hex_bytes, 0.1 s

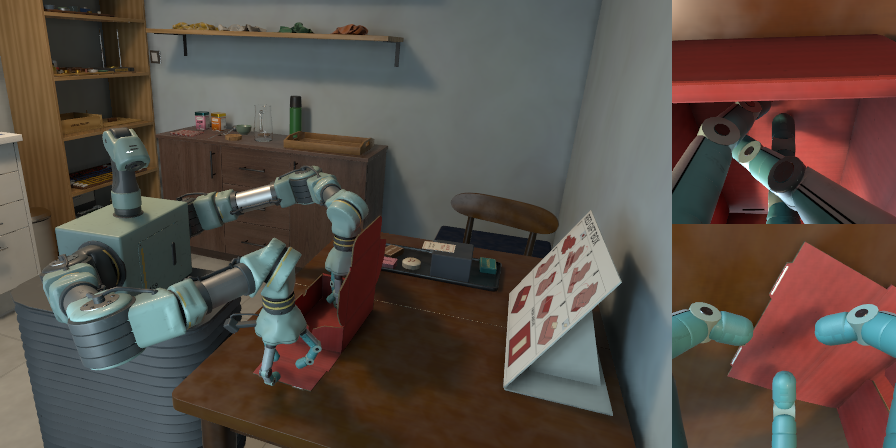R -80 601 813, 5 99 11, 38 -12 92, 46, tips 0 -31 133, 27 15 133, -26 16 133. L 40 595 1071, 0 100 0, 100 0 10, 27, tips 0 -34 130, 13 -12 154, -11 -7 155. Base. Camera 620, 1 34 94, 100 -4 0

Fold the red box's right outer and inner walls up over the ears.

7FE81282180980B801AD6800800800800800800800800800800800800800800800B578008008008197F18047FF80E7FD800800800
